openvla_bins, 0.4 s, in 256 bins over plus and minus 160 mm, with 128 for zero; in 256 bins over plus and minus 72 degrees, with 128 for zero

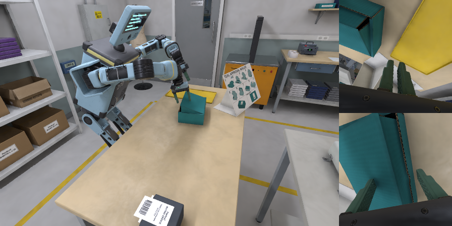R 97 -88 1193, 29 85 43, -93 14 34, 78. L 148 -265 1359, 47 86 20, 23 -33 92, 9. Base. Camera 650, -2 -86 -51

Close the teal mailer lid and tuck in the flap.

123 137 135 133 120 141 181 128 128 128 128 128 128 22 128 128 128
